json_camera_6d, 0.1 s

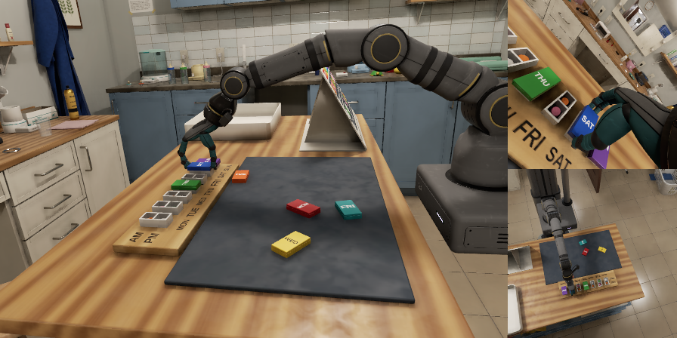R -133 -13 897, 6 93 36, -98 -1 20, 52, tips 13 5 104, 20 70 105, 5 69 105. Base. Camera 332, -6 -94 -34
{"arm": {"position": [-0.133, -0.013, 0.897], "rotation": [-0.190, 0.366, -0.911, -0.980, -0.011, 0.200], "gripper": 0.052, "thumb": [0.013, 0.005, 0.104], "index": [0.020, 0.070, 0.105], "middle": [0.005, 0.069, 0.105]}, "base": [0.000, 0.000, 0.000]}

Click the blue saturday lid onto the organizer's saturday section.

{"arm": {"position": [-0.132, -0.007, 0.899], "rotation": [-0.191, 0.367, -0.910, -0.980, -0.011, 0.201], "gripper": 0.038, "thumb": [0.015, 0.034, 0.100], "index": [0.019, 0.056, 0.103], "middle": [0.005, 0.054, 0.102]}, "base": [0.000, 0.000, 0.000]}
